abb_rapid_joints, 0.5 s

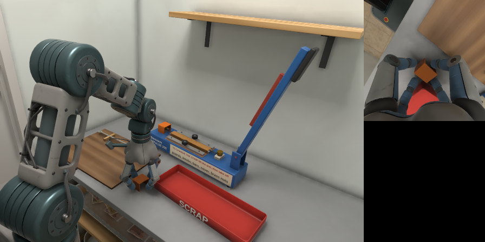R joints 87 -99 16 116 0 48 18, 405 -92 31, 0 0 -100, 100 -10 0, 56, tips 0 -38 157, 34 0 156, 0 37 157, -36 0 157. Torso joints 587. Base. Camera -69 -572 587, 74 51 -44, 60 -80 6
MoveAbsJ [86.6,-99.3,16.4,116.1,0.2,47.6,18.1], vmax, fine, tool0;
g_MoveTo 56.2;
Set_thumb [0.0,-37.8,156.5];
Set_index [34.3,0.0,156.3];
Set_middle [0.0,37.4,156.7];
Set_ring [-35.6,0.0,156.6];
Set_torso [586.7];
Set_base [0.0,0.0,0.0];

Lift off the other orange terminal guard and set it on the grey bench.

MoveAbsJ [86.4,-99.0,14.7,115.6,0.2,49.8,18.1], vmax, fine, tool0;
g_MoveTo 55.9;
Set_thumb [0.0,-37.5,157.2];
Set_index [36.9,0.0,157.4];
Set_middle [0.0,37.4,157.4];
Set_ring [-37.0,0.0,157.4];
